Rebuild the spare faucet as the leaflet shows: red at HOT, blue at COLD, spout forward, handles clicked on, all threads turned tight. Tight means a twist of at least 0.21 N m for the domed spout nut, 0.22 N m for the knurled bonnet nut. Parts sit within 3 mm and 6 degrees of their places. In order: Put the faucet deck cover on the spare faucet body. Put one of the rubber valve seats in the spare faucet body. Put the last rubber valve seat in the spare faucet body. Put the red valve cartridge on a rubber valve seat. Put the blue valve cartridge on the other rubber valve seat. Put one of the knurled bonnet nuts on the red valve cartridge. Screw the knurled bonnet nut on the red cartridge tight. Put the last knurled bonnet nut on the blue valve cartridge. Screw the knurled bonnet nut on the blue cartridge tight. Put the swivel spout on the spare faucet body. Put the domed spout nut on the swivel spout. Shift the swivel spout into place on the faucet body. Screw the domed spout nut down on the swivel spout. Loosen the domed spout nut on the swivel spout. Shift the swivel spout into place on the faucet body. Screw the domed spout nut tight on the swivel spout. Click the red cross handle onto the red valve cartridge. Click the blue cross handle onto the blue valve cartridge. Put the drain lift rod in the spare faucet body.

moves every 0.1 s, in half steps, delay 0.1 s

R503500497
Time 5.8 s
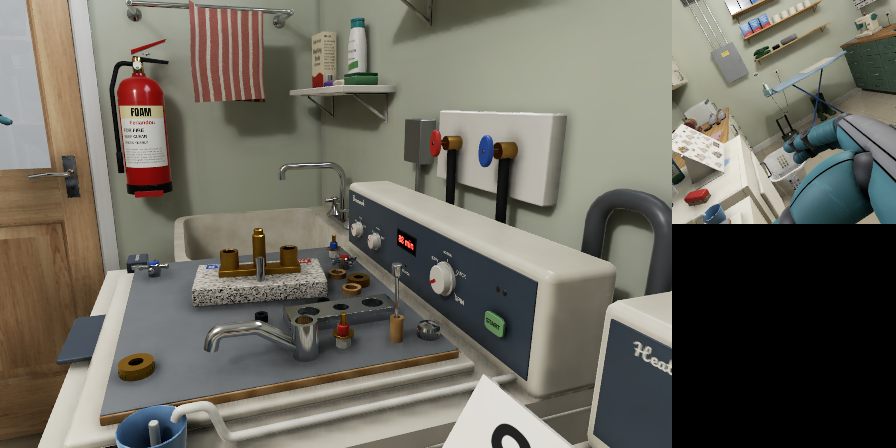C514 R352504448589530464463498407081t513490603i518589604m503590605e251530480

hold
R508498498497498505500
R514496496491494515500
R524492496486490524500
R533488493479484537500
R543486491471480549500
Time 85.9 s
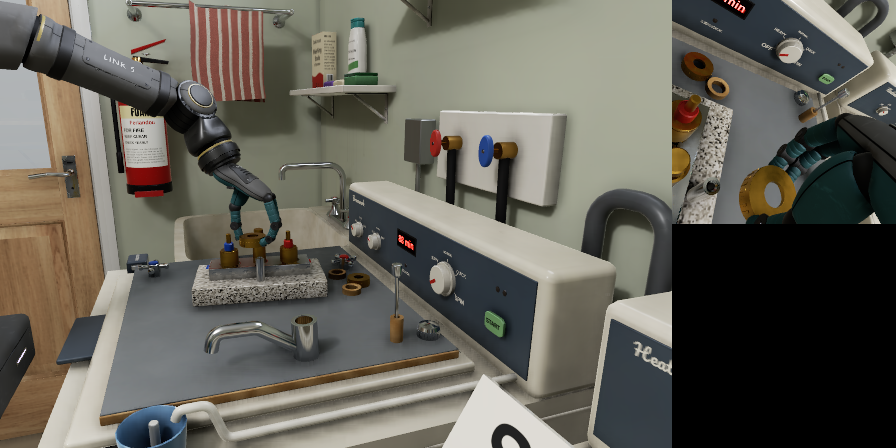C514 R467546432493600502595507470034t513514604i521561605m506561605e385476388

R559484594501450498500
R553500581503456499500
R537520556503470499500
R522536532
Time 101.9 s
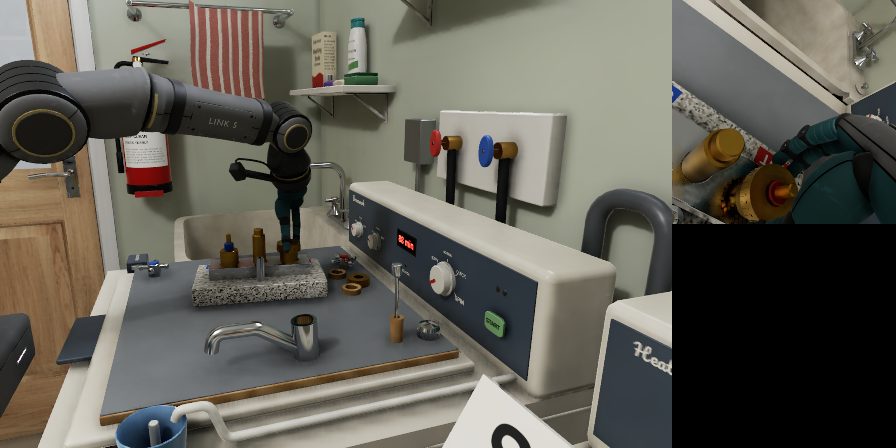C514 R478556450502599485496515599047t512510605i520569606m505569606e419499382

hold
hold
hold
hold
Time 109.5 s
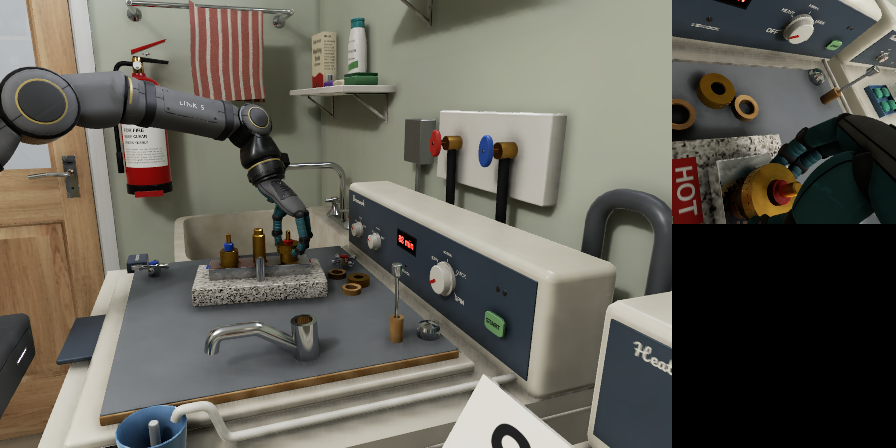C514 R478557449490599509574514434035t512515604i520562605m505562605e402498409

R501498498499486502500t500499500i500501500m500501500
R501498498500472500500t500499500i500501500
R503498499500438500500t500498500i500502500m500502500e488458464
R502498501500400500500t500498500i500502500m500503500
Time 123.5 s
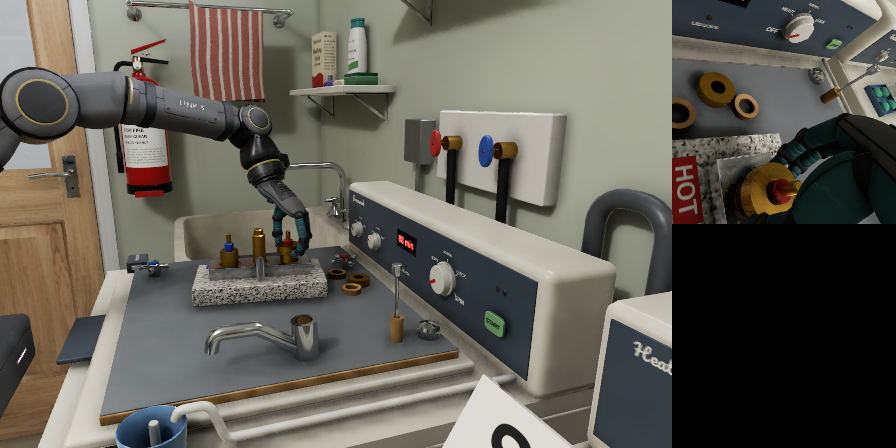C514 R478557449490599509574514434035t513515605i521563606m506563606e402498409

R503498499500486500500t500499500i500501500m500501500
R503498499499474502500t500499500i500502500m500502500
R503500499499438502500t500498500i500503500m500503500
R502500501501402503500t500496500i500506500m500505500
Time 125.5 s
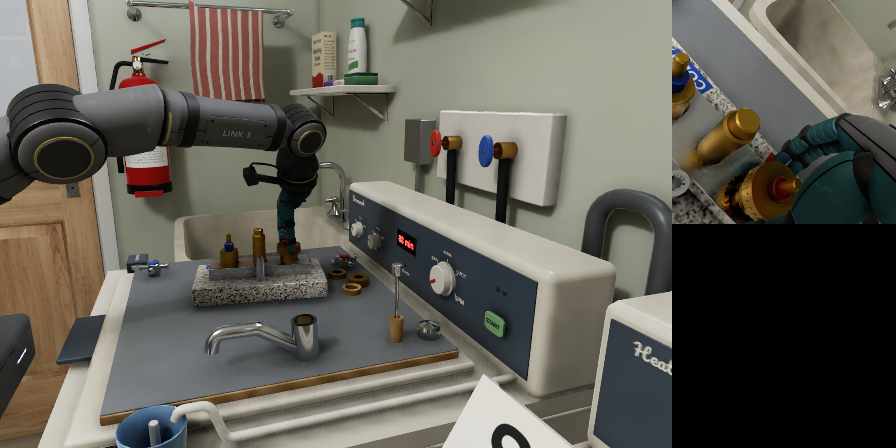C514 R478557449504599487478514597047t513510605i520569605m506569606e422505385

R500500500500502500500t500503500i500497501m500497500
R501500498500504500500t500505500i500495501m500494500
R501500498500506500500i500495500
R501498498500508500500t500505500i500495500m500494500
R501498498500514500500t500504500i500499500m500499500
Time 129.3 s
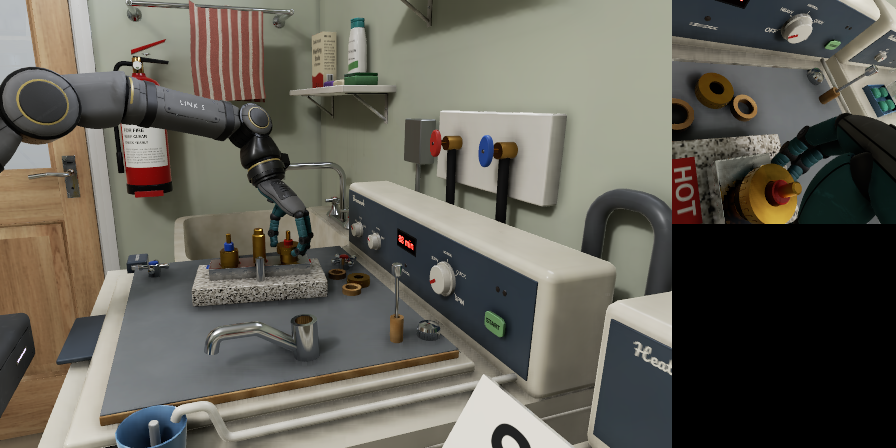C514 R478557449490599509574513434040t502514603i520567605m505564604e402498409

Rt505500501i500499500m500501501
R501498498m500498501
hold
R501496498t501501500
R501494498
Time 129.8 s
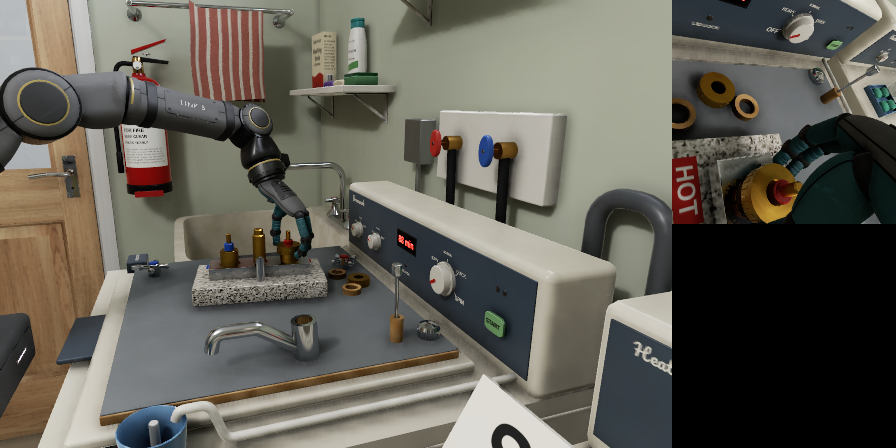C514 R478557449490599509574514434048t512509604i520569605m506569606e402498409

R501484498
R501470498
R504454499500492500500
R513444500499482497500
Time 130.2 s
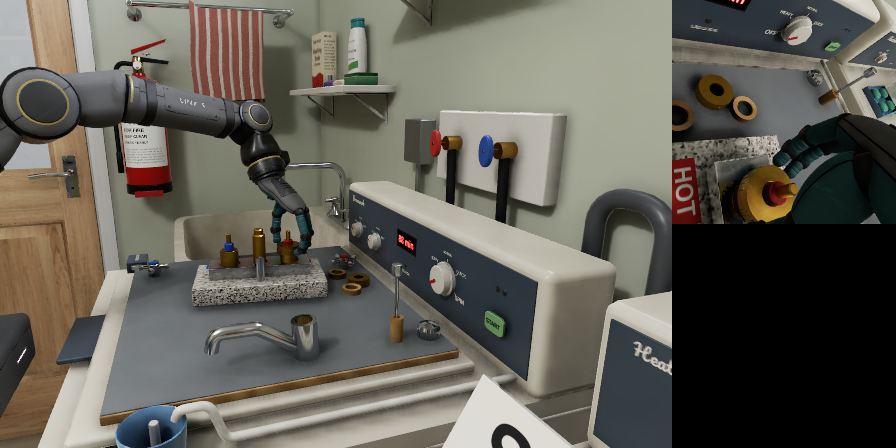C514 R478555449490599509574514434047t513510604i520569605m506569606e402498409

R529450502497470497500
R547464505496460494500
R561484507496454494500
R569502508496452492500
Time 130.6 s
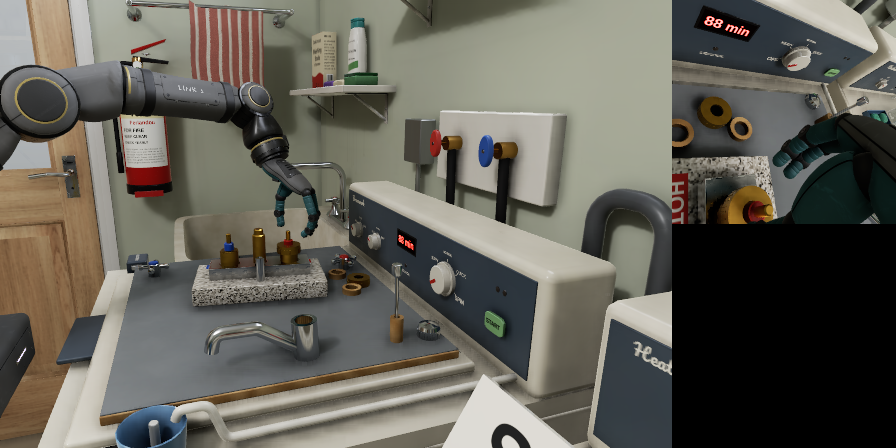C514 R481547449490599506582512444047t513510604i520569605m506569606e403497408

R569516508498452493500
R567524508498452493500
R566530507498452493500
R562534506499452491500
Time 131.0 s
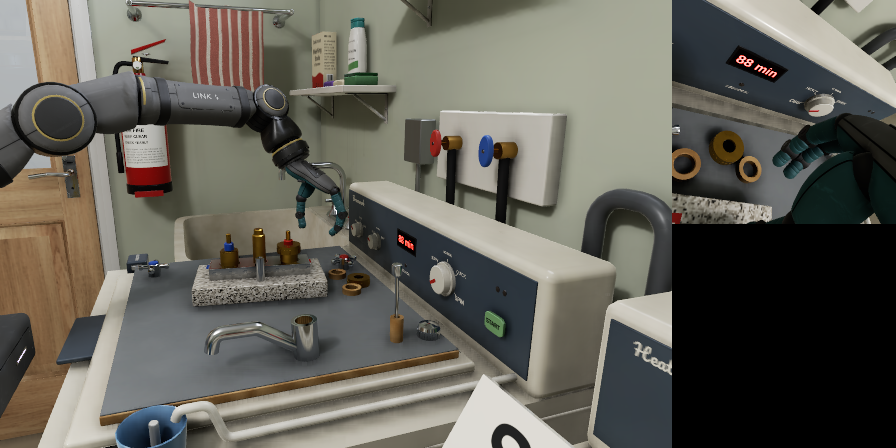C514 R492549451492600502594508468047t513510604i520569605m506569606e408503407

R558538504501452492500
R552542504501452492500
R548548503501452492500
R545552504501454492500
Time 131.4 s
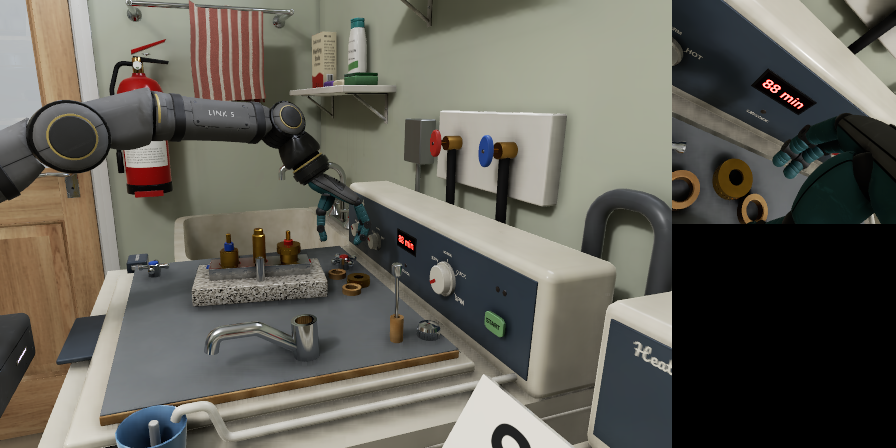C514 R501555452496600500600504493047t513510604i520569605m506569606e413508405

R538552506502462494500
R530548507501474496500
R519534505501486496500
R509520503
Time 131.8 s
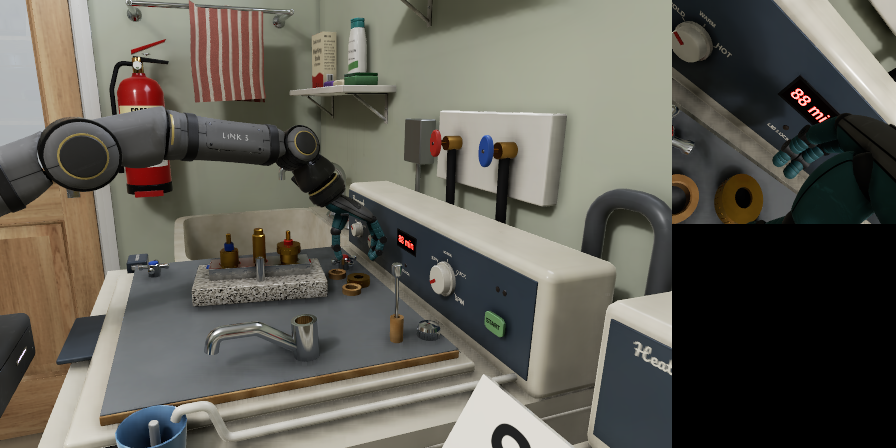C514 R508563453499600499599501515047t513510604i520569605m506569606e417513403

hold
hold
hold
hold
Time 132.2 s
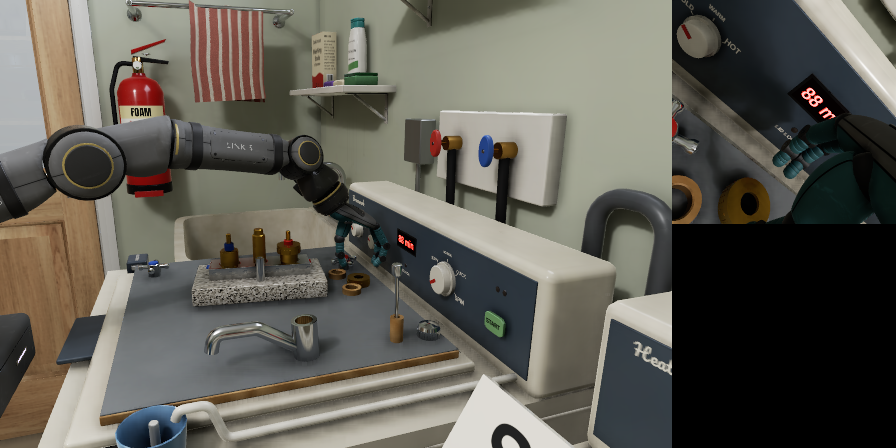C514 R509565454500600500598500518047t513510604i520569605m506569606e418515403

R499518497t500497500i500502500m500503500
R499536497t500495500i500505500m500505500
R499546497i500504500
R499542497
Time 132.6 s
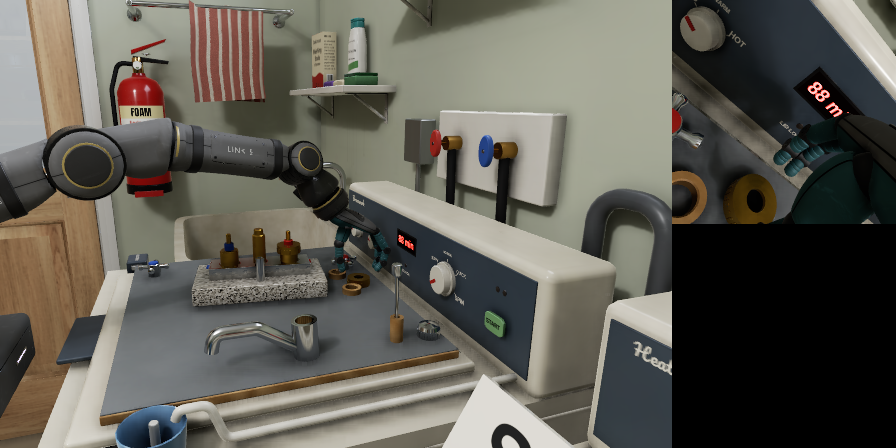C514 R509569454500600500598500518053t512507604i520572605m506572606e418515403

R499528497
hold
hold
hold
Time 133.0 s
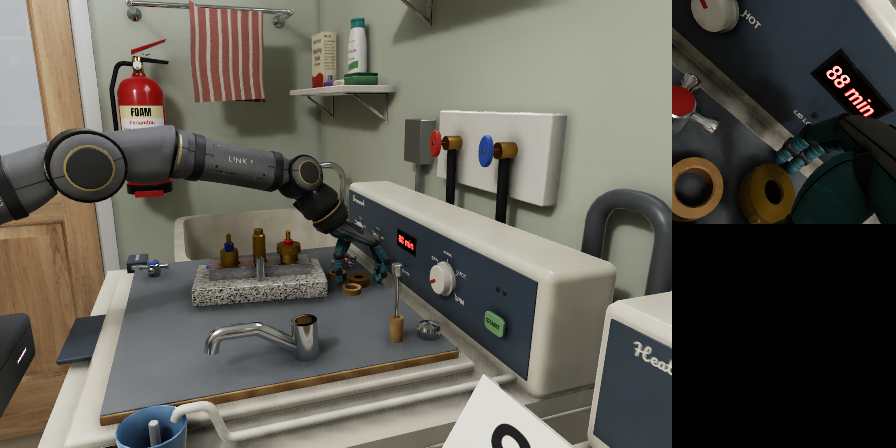C514 R509573454500600500598500518056t512505604i520573605m506574606e418515403

hold
Rt500504500i500497500m500497500
Rt500506500i500495500m500495500
R500500500t500506500i500495500m500495500
Rt500505500i500495500m500495500
Rt500504500i500495500m500494500
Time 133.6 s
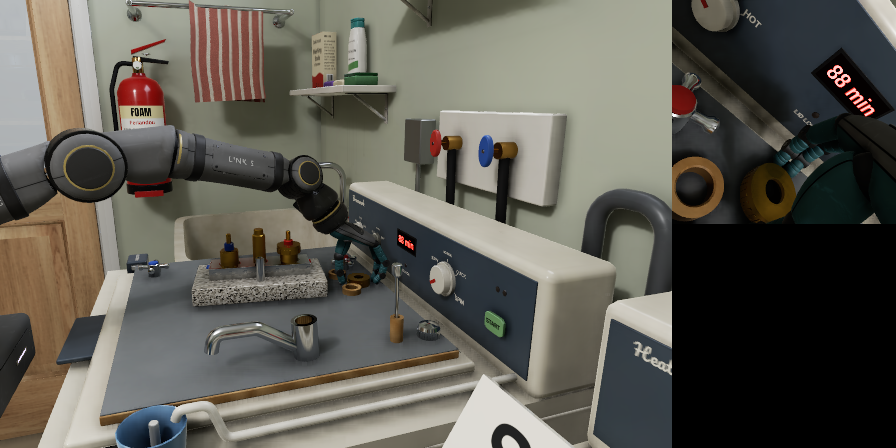C514 R509573454500600500598500518047t513510604i520569605m506570606e418515403

Rt500504500i500495500m500494500
Rt500504500i500495500m500494500
R501498498t500504500i500495500m500494500
Rt500502500i500499500m500498499
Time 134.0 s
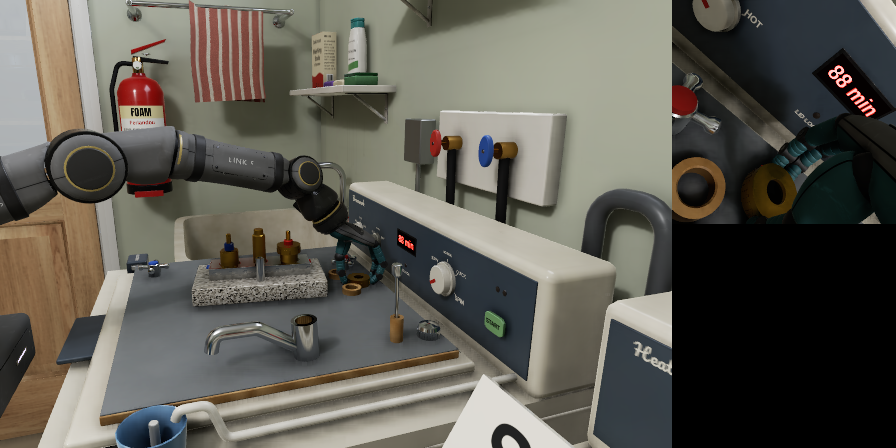C514 R509574454500600500598500518038t513513604i520563605m506563606e418516404

Rt501510499i499496499m500495498
Rt501518496i499493498m499493497
Rt501520495i499492498m499491497
R501496498t501520495i499491498m500490497
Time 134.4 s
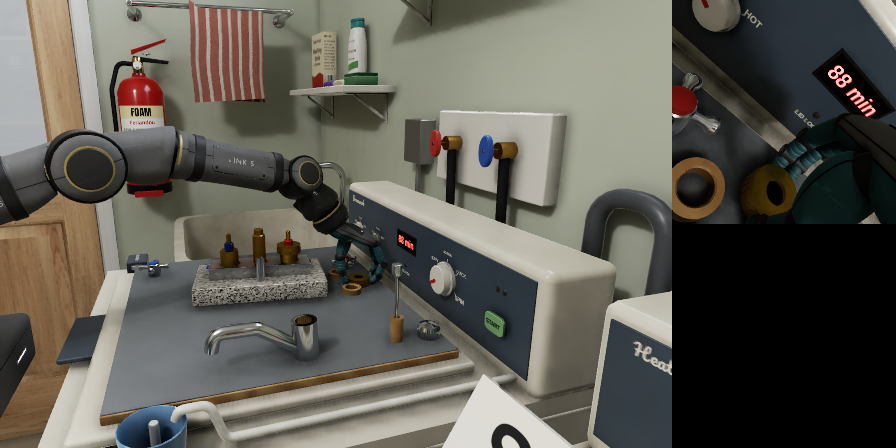C514 R509574454500600500598500518035t513515604i520562605m505562605e418516404

R501484498500498500500t501519496i499490498
R498468499500494500500
R492446497500484500500
R484428496500474500500
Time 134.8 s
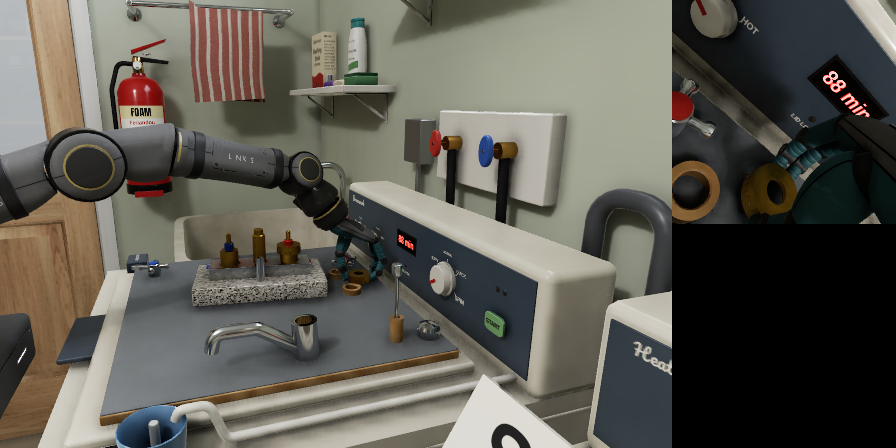C514 R509571454500600500598500520034t512515604i520562605m506562605e418515403

R469414493500464500500
R452406491500458500500
R432404488500454500500
R417410487500450500500
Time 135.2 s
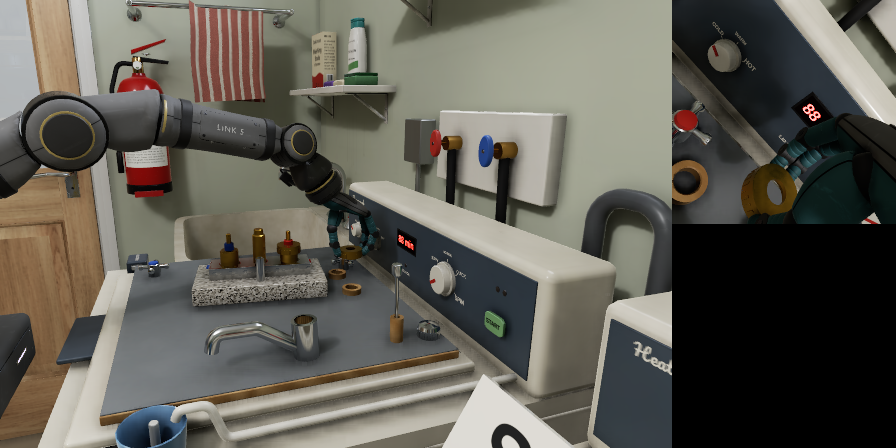C514 R504558453501600500593499538034t512515604i520562605m506562605e416504398

R404420484499450502500
R396430481499448502500
R388442480499448502500
R384450479499448502500
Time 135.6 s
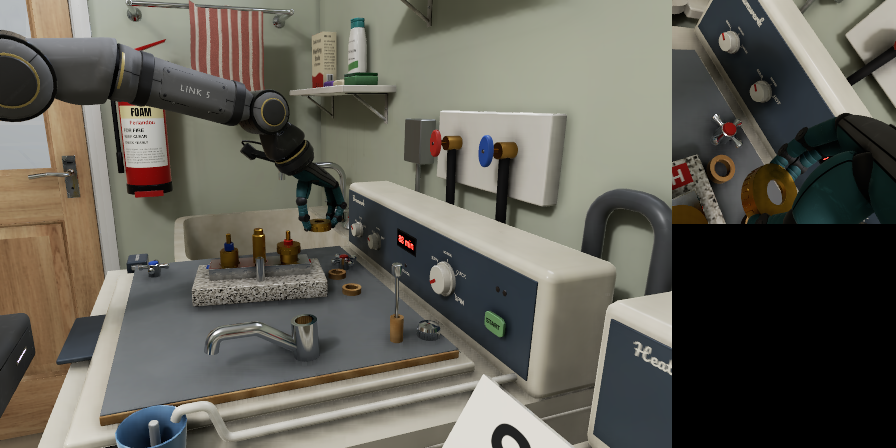C514 R489546450501600500579499561034t512515604i520562605m506562605e408489388

R382460480499448502500
R380470479499450502500
R378486479499450502500
R380500479499450502500
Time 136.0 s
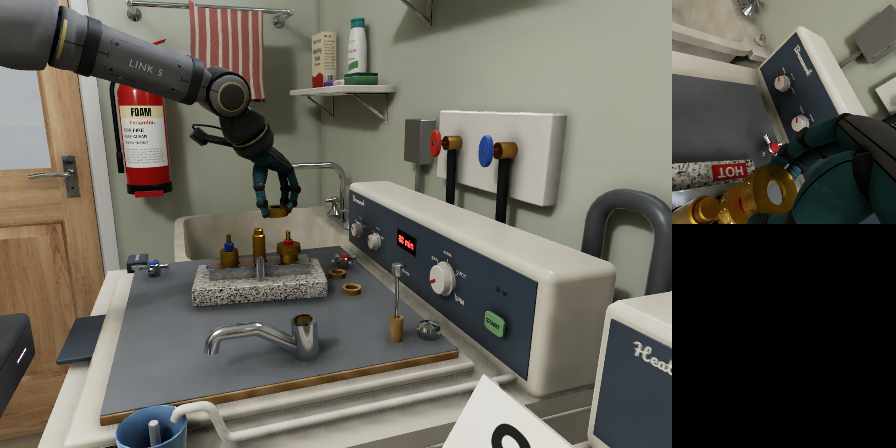C514 R471539447501600500559499581034t512515604i520562605m506562605e398479378

R398524482499452502500
R420544486501460503500
R450554490501472503500
R474554495t503519495
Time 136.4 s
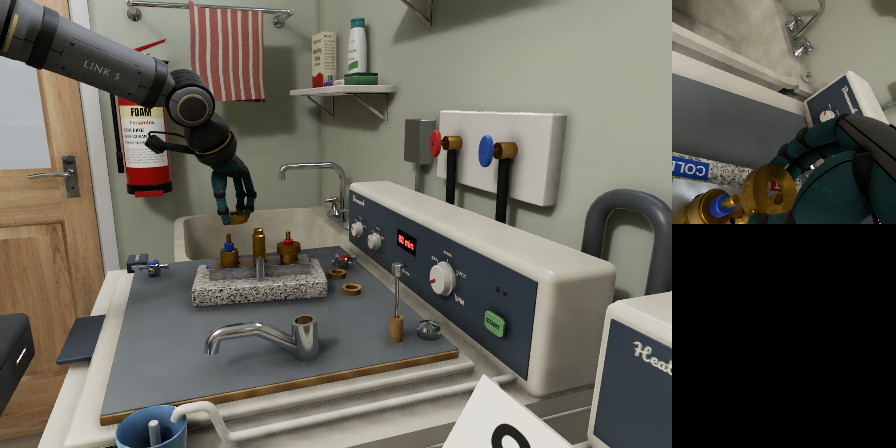C514 R455543445501600500538500593034t512515604i520562605m506562605e389474373

R491538497
hold
hold
hold
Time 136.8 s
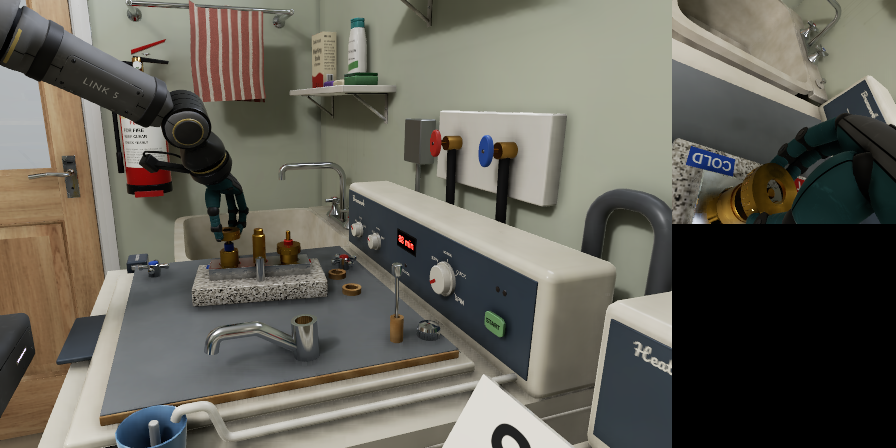C514 R453549444501600500534499594034t513515604i520562605m506562605e390474372

hold
R500500500
R502502501
R502508501498500499500
R502514501
R503518499
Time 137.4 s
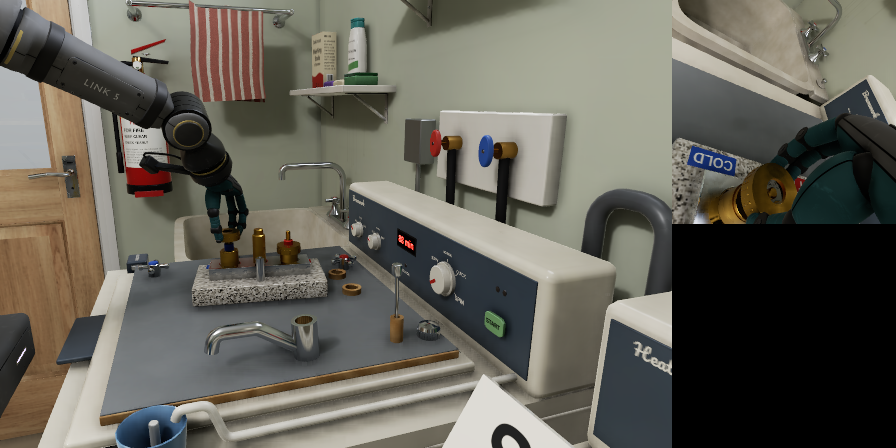C514 R453550444501600500534500594034t513515604i520562605m506562605e390475372

R501520498
R501520498t501519496
R500518500
R500514500
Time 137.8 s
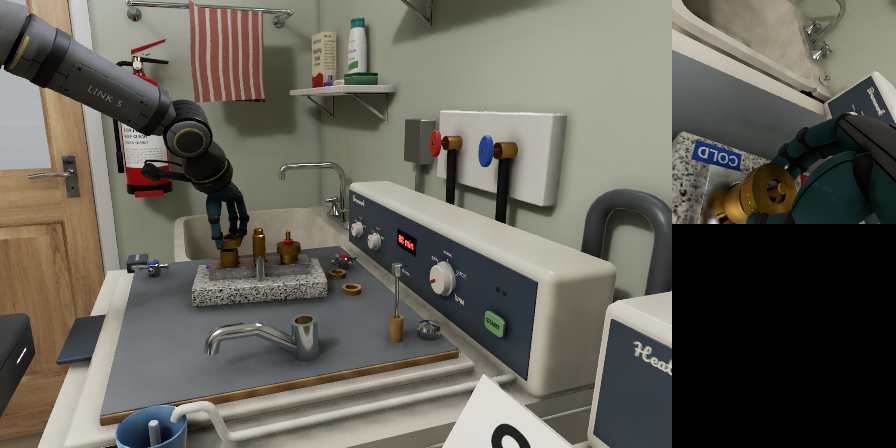C514 R453553444501600499534500594034t513515604i520562605m506562605e392475372

R500512500
R501510498
R501508498
R503506499
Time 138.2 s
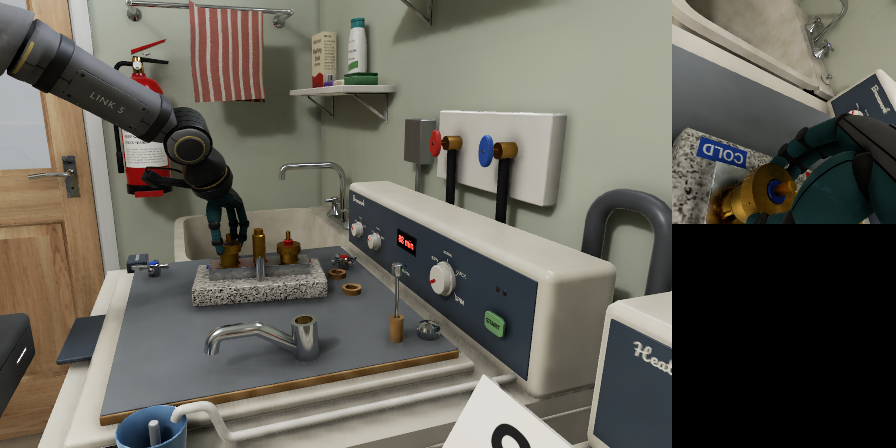C514 R453555444501600499534500594034t513515604i520562605m506562605e393476372

hold
hold
hold
R501500498500520500500
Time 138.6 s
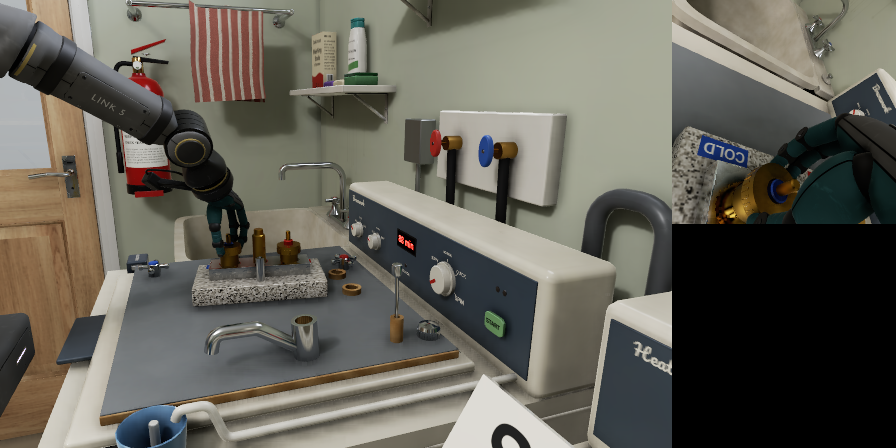C514 R453556445501600500534500594034t513515604i520562605m506562605e393476372

R501500498499540502500
R501500498499564502500
R501500496500574500500
R501498498501560498500
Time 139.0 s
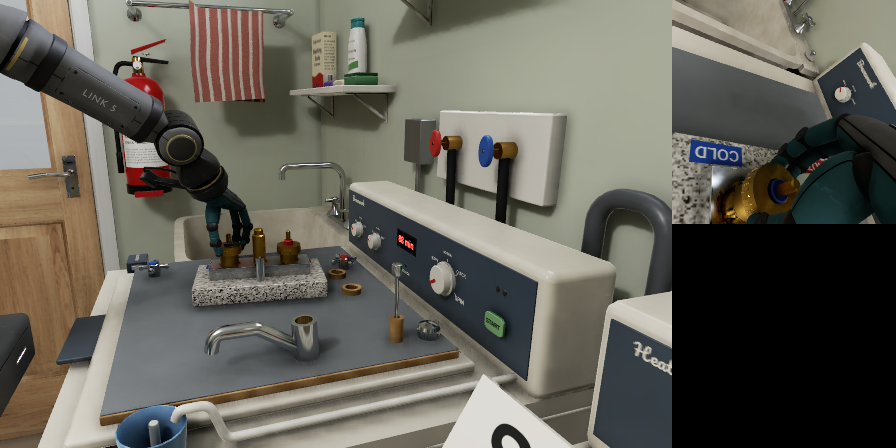C514 R453556445500600499553501585034t513516604i520562605m506562605e390474374

R501498498503536499500
hold
hold
hold
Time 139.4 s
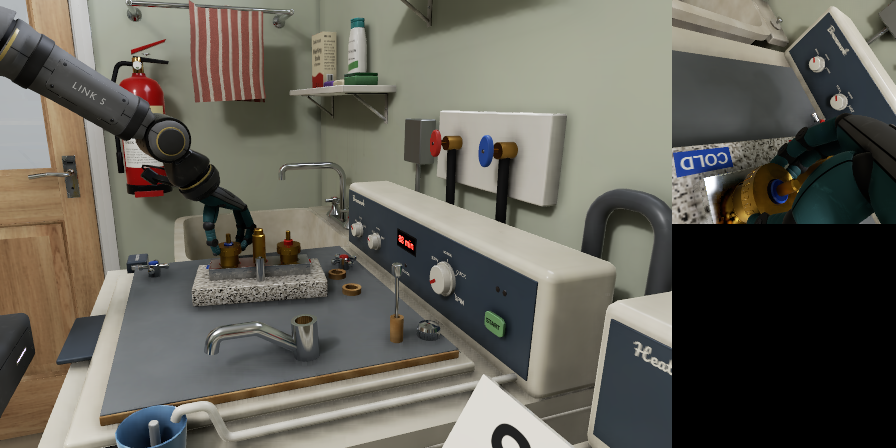C514 R453556445500600500570500572034t513515604i520562605m506562605e384473377

hold
R501500496500498500500t500514497i499493499m499492498
R501500496500494500500t500505500i500498500m500497500
R503498497497488501500t500499500i500501500m500501500
R503500499495474502500t500499500i500501500
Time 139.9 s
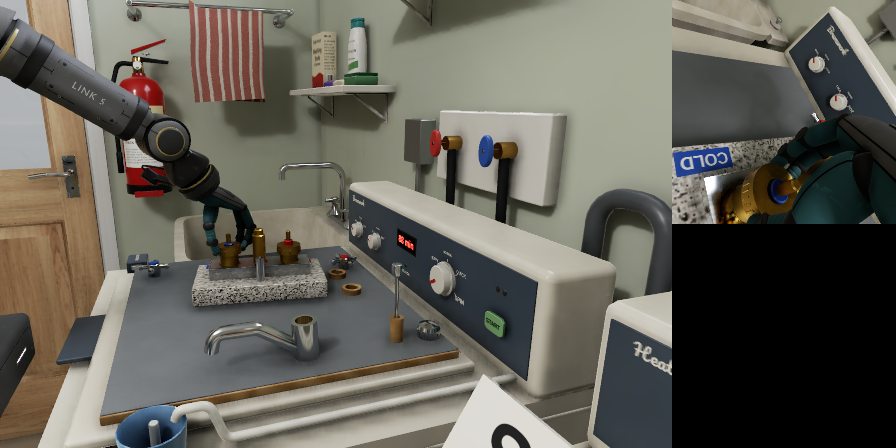C514 R453555444500600500569500572035t513515604i521562605m505563606e384473377

R502502501489436507500t500498500i500501500m500502500
R501502503484398509500t500498500i500502500m500502500e588536470
R501500503481368510500t500496500i500504500m500505500
R501496503485354507500i499504500
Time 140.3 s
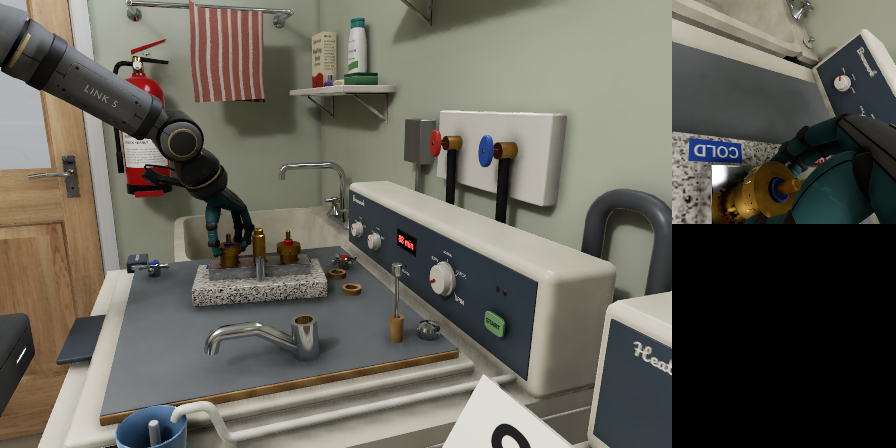C514 R453556444499600493547507588040t513513604i521565605m506565606e391475375

R500494500490348503500m500502500
R499496497496348501500
R499498496499346502500
R499500496499346502500
